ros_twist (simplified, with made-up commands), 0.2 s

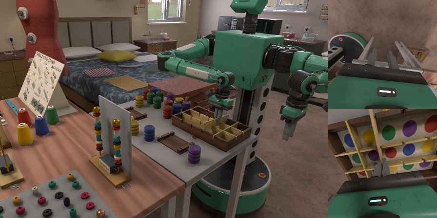R 435 152 68, 9 1 -100, 6 -100 0, 4. L 450 492 150, 0 0 -100, 100 6 0, 32. Base. Camera 1320 802 591, -58 -70 -41, -78 63 4

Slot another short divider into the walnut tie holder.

right_twist: {linear: {x: -0.003, y: -0.001, z: -0.038}, angular: {x: 0.02, y: 0.15, z: 0.04}}
right_gripper: {position: 0.000}
left_twist: {linear: {x: 0.000, y: 0.000, z: 0.000}, angular: {x: 0.00, y: 0.00, z: 0.00}}
left_gripper: {position: 0.032}
cmd_vel: {linear: {x: 0.000, y: 0.000}, angular: {z: 0.00}}
